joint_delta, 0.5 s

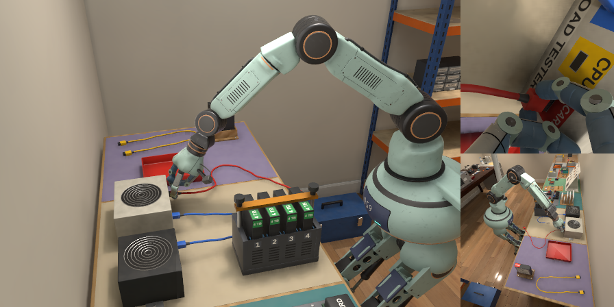R joints 12 40 88 25 16 -33, 649 -125 57, 49 -2 -87, 87 0 49, 24, tips 0 28 102, 19 -4 143, -11 -5 140. Torso joints 239. Base. Camera 688 898 757, -18 -85 -49, -98 22 -2

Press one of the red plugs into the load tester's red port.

R500502503526482475486i477501491m522499487 B500500500
